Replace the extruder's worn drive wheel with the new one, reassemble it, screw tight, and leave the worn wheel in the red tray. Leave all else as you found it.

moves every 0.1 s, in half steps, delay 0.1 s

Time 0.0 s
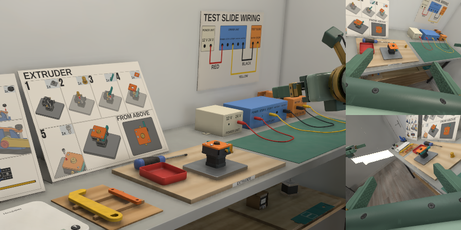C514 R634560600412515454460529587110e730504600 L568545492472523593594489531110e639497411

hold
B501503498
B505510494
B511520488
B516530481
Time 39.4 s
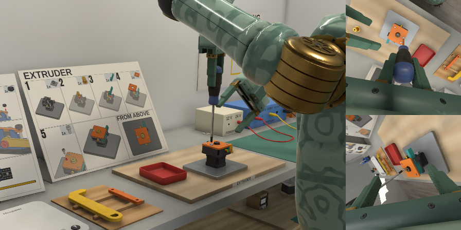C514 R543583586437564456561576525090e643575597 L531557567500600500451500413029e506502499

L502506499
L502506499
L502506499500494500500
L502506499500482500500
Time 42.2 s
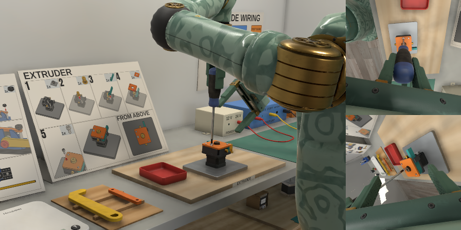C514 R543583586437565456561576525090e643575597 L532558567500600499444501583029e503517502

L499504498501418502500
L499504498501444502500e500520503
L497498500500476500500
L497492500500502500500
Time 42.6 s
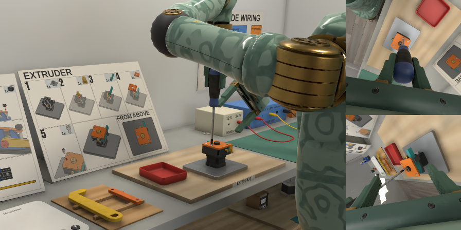C514 R543583586437564456561576525090e643575597 L532558567500600500410500544029e503520503

L500490500501522502500
L502490499502538503500
L503494498501566502500
L502498499498590501500
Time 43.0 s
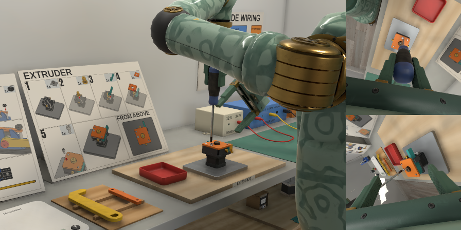C514 R543583586437564456561576525090e643575597 L532557567500600500421499561029e503519503

L500498500498602501500
L502498499500606500500
L502496499500606500500
L500498497501606502500
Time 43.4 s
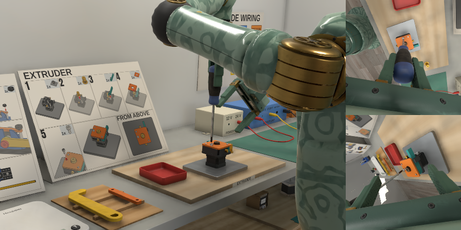C514 R543583586437564456561576525090e643575597 L532557567500600500483500598029e503515502

L500498497501606502500
L500500497500606500500e498490494
L500498500500606500500
L500498500500606500500
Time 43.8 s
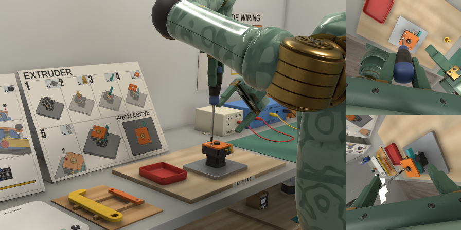C514 R543583586437564456561576525090e643575597 L532557567500600500556500583029e503511501

L502498499501606502500
L500498497501606502500
L500498497500604500500
L500498500500606500500e502494499
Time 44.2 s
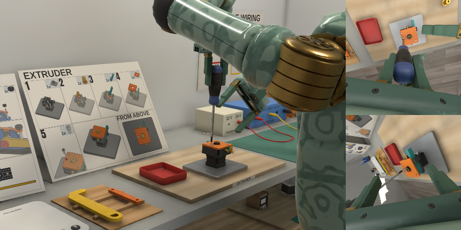C514 R543583586437564456561576525090e643575597 L532557567500600500598500521029e504508500

L500498500501606502500
L502498499501606502500
L500498497500606500500
L500498497498606501500
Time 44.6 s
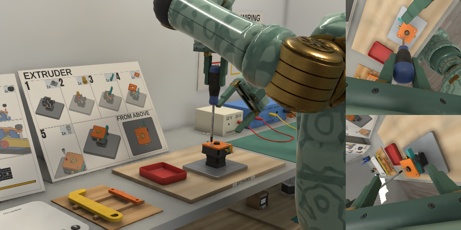C514 R543583586437564456561576525090e643575597 L532557567500600500585500448029e504506500

L500498500500606503500
L500498500500606500500
L500498500500606500500
L499498498500606500500
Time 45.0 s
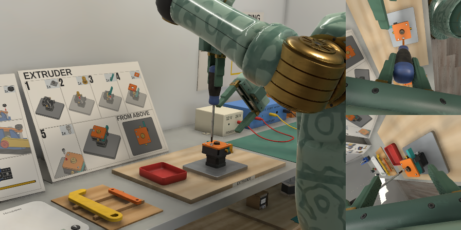C514 R543583586437564456561576525090e643575597 L532557567500600500526500403029e505504499

L502498499501606502500
L502498499500600500500e501500502
L500498500500564500500
L500500500500524500500
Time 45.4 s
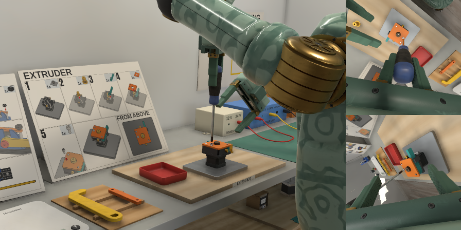C514 R543583586437564456561576525090e643575597 L532557567501600500455500411029e506502499

hold
hold
L500500497
L500504497500502500500
L499506498
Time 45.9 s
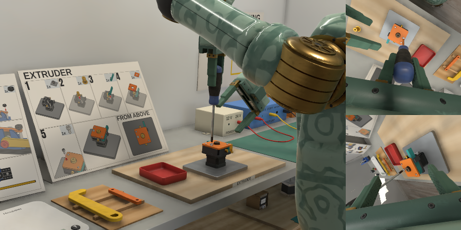C514 R543583586437564456561576525090e643575597 L532557567500600500452500412029e505503499

L500506500500500500500
L502506499500494500500
L502504499498482501500
L500504497500450500500
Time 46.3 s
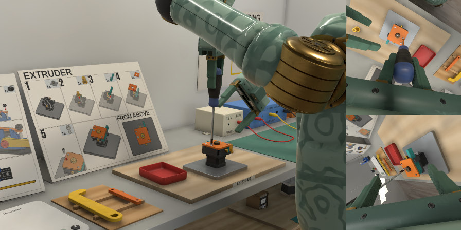C514 R543583586437565456561576525090e643575597 L531558567501600500452500412029e505504499

L499504498500416500500
L499504498500398500500
L500504500500394500500
L502504499500392500500
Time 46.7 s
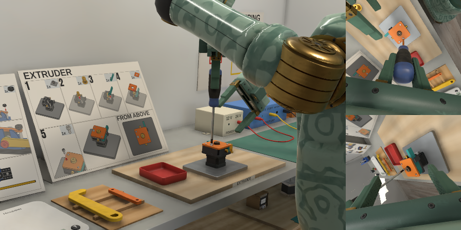C514 R543583586437565456561576525090e643575597 L531558567501600500501500400029e505504499

L502504499500392500500
L499504498500392500500
Re500498500 L499504498499394498500e494518502
L500504500500392500500
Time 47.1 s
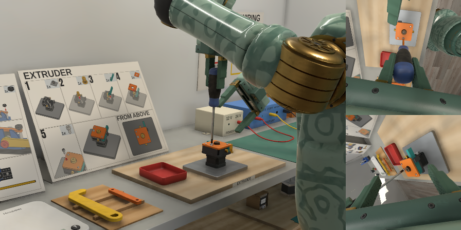C514 R543583586437564456561576525090e643575597 L532558567500600500570500429029e504506500

L502504499500392500500
L502504499500392500500
L500504500500394500500
L500504500500394500500
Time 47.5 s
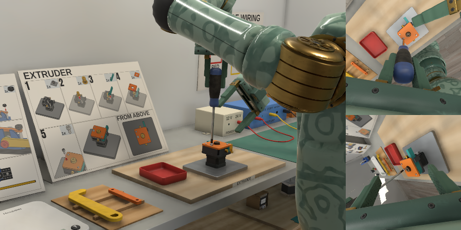C514 R543583586437564456561576525090e643575597 L532558567500600500600500497029e504508500

L500504500500392500500
L500504500500392500500e496524505
L500504500500392500500
L500504500500392500500
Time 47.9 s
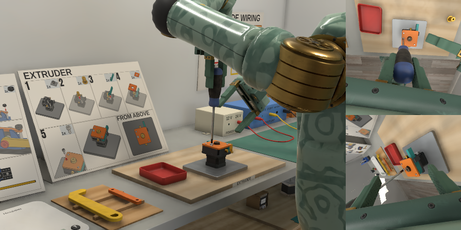C514 R543583586437564456561576525090e643575597 L532558567500600500574500567029e503511501

L499504498502392499500
L497504500502392499500
L498504501500394500500
L498504501500394500500
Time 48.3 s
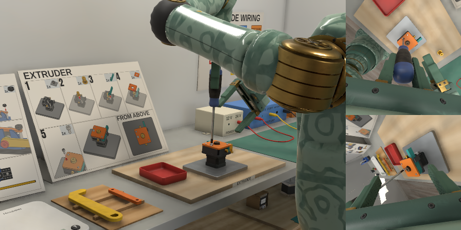C514 R543583586437564456561576525090e643575597 L532558567500600500507500600029e503515501

L500504500500392500500
L497504500500392500500
L497504500500398500500
L497504500500418500500e500522503
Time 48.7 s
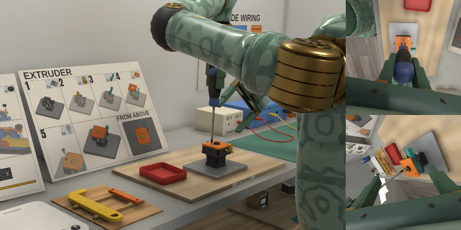C514 R543583586437565456561576525090e643575597 L532558567500600500436500577029e503517502

L499504498500444500500
L499498498
L499492498501500502500
L500490500500522503500
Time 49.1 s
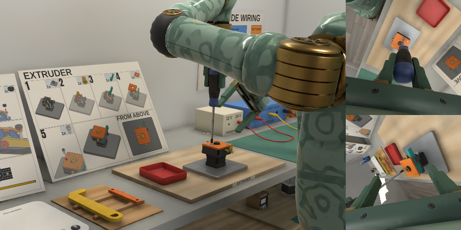C514 R543583586437564456561576525090e643575597 L532558567501600500410501544029e503520503

L500490500500538503500
L502494499500566500500
L502496499500590500500
L502498499501604502500
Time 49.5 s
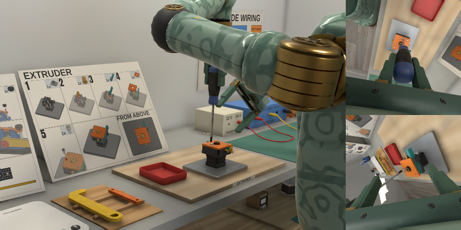C514 R543583586437564456561576525090e643575597 L532557567500600500426500567029e503517502

L502498499501606502500
L502498499500606500500e499488496
L500498497500606500500
L499498498501606502500
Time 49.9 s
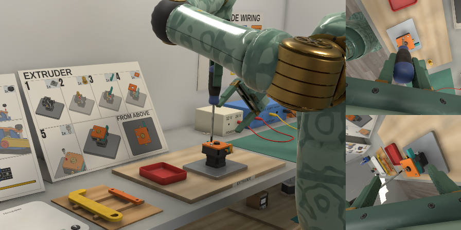C514 R543583586437564456561576525090e643575597 L532557567500600500492500600029e503514502

L500498500501606502500
L502498499500606500500
L502498499500604500500
L500498497501606502500
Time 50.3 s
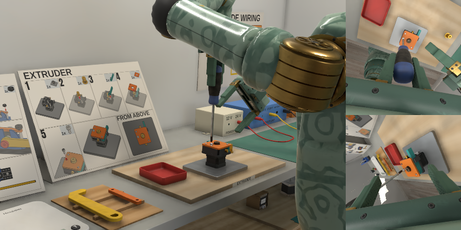C514 R543583586437564456561576525090e643575597 L532557567500600500564500577029e503510501

L500498497501606502500
L502498499501606502500e502492499
L502498499500606500500
L502498499500606500500
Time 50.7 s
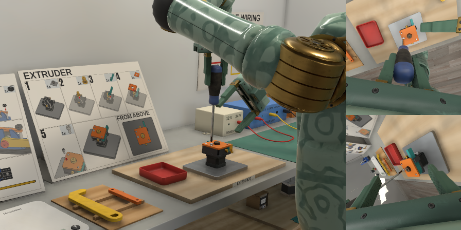C514 R543583586437564456561576525090e643575597 L532557567500600501599500512029e504508500

L499498498501606502500
L499498498501606502500
L500498497498606501500
L500500500498606501500
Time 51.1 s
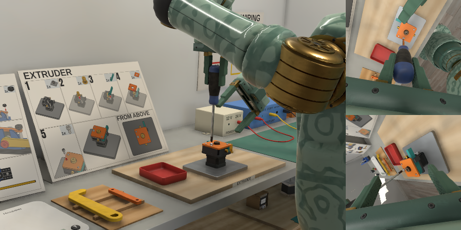C514 R543583586437564456561576525090e643575597 L531557567500600501580500440029e504505499

L500498500501606502500
L500498500500606500500
L500498500500606500500
L502498499500606500500e500500500
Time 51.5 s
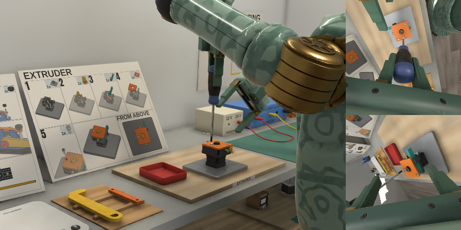C514 R543583586437564456561576525090e643575597 L531557567500600500516500401029e505503499

L502498499501600502500
L500498497501564502500
hold
hold
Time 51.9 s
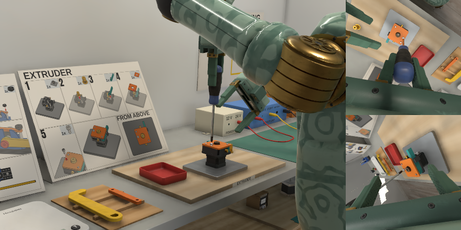C514 R543583586437564456561576525090e643575597 L532557567500600500453500412029e505503499

L500500500498500501500
hold
L500498500500500500500
hold
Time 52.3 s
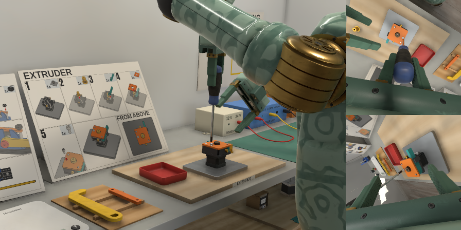C514 R543583586437564456561576525090e643575597 L531557567500600499451499413029e506502499

L502500499
L504504499
L503506500
L502506499
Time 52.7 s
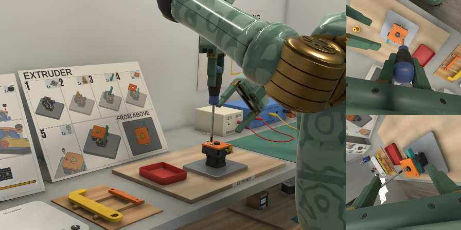C514 R543583586437565456561576525090e643575597 L532557567500600500451500413029e506503499

L502506499500494500500
L502504499500484500500
L500504500500450500500
L500504500502416499500
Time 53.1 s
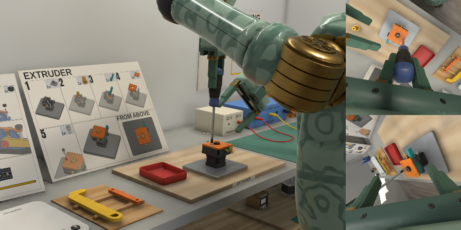C514 R543583586437565456561576525090e643575597 L532558567500600500456500410029e506503500

L500504500502396499500
L500504500502394499500
L500504500500392497500
L500504500500392497500
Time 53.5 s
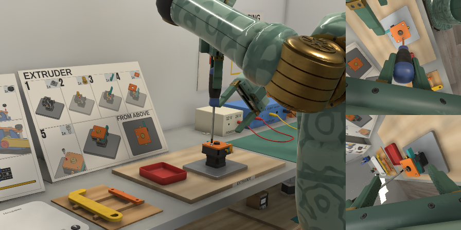C514 R543583586437565456561576525090e643575597 L532558567500600500520500402029e505504500

L502504499502392499500
Re501500502 L502504499502394499500e494518502
L502504499502394499500
L500504500500392497500
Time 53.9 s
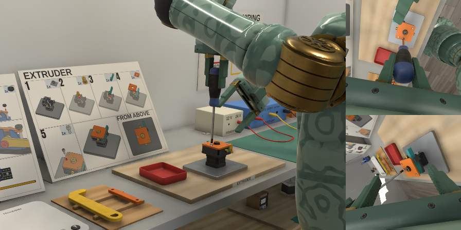C514 R543583586437564456561576525090e643575597 L532558567500600500582500443029e504506500

L501504502500392497500
L501504502502394499500
L503504500502394499500
L500504500502392499500
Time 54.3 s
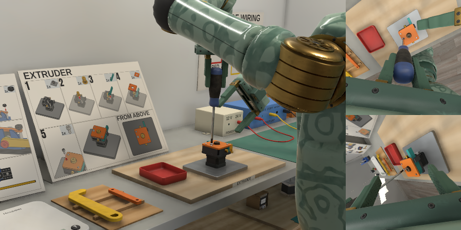C514 R543583586437565456561576525090e643575597 L532558567500600500599500516029e504508500

L500504500502392499500e494522502
L501504502502392499500
L501504502502394499500
L498504501502394499500
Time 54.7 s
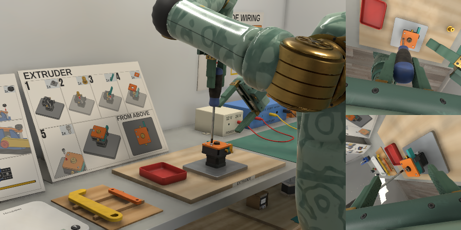C514 R543583586437564456561576525090e643574597 L532558567499600500560500580029e503511501

L498504501502394499500
L498504501502392499500
L500504500502392499500e496528505
L498504501502392499500
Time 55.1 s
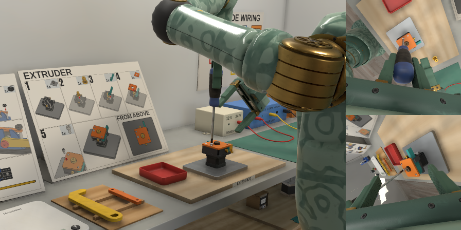C514 R543583586437565456561576525090e643574597 L532558567499600500488500599029e503514502

L498504501502392499500
L498504501502396499500
L500504500502418499500
L500504500500444500500
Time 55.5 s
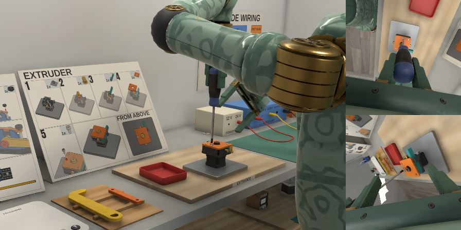C514 R543583586437564456561576525090e643575597 L532558567500600500423500564029e503519503

L500498500500476500500
L500492500500502500500
L500490500501522502500
L502490499501540502500
